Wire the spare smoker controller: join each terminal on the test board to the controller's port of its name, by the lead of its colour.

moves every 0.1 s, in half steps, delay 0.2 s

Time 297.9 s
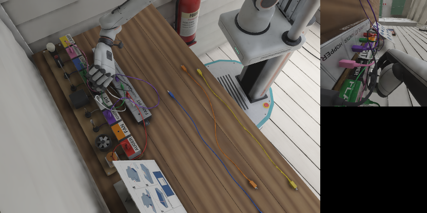C562 R417754414433554449552486416000t523550655i526580658m509564589r486562579l469560572e526665487

R503510502t504517492i504483490
R502508501t504520490i504480488
R502508501500500500500t504521489i502478486
Rt505523488i498477485
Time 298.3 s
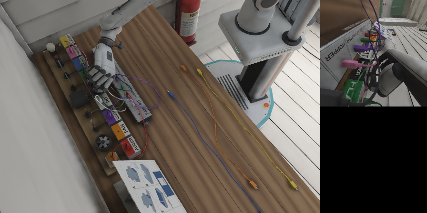C562 R417755414433554449552486416000t522552654i532579658m509564589r486562579l469560572e526666487

Rt507526486i504473482
hold
R500504500t507526486
R498508499497500498500
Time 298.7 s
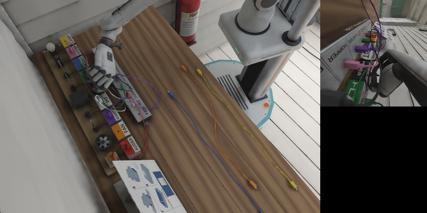C562 R417756414433554449552486416000t521551654i526580658m509564589r486562579l469560572e526666487

R497512501495500497500
R497516501495500497500
R499518502495500497500
R499518502493500496500
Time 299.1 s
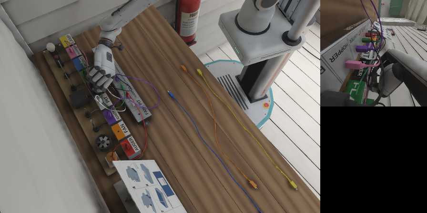C562 R417757414434554447552482417000t521551654i526580658m509564589r486562579l469560572e525668487

R499518502496500495500
R499518502
hold
hold
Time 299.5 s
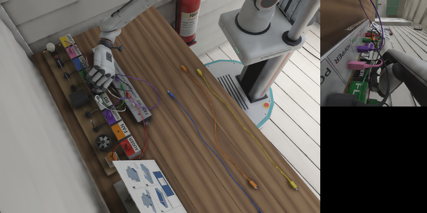C562 R417758414435553446552479417000t520552654i526581658m509564589r486562579l469560572e524670487

R501512503
R501504503
R501496503
R501492503
R501490503
hold
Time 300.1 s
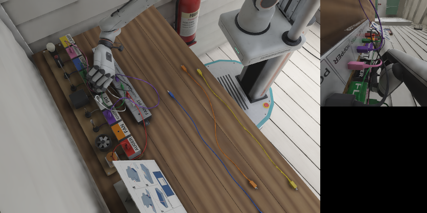C562 R417757414436554446551479417000t520551654i526580658m509564589r486562579l469560572e524670487

hold
hold
R501494503
R501502503
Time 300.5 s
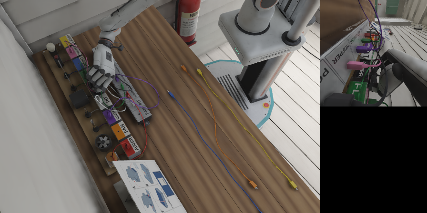C562 R417757414435554446551478417000t521551654i526580658m509564589r486562579l469560572e525669487

R501510503
R502516501
R502522501
R502522501
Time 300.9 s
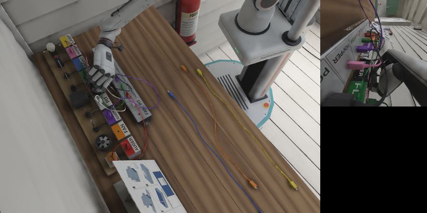C562 R417757414435553446552479417000t521552654i526580658m509564589r486562579l469560572e524670487

hold
hold
R501516503t507523488i505476484m500500501r500499501l501499501
R501512503t506511494i503488491m500499507r500497506l501498505
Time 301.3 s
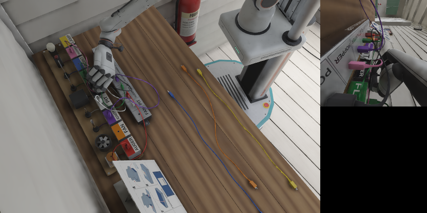C562 R417757414435553446552479417000t520552654i526581658m509564589r486562579l469560572e524670487

R501506503t505496500i500504497m500498512r500497510l502497510
R502502501t504491502i498510499m499501511r500497511l501498506
R503498502t503489502i498510500m499500509
R505494503t502489502m500500503r500499504l500500502
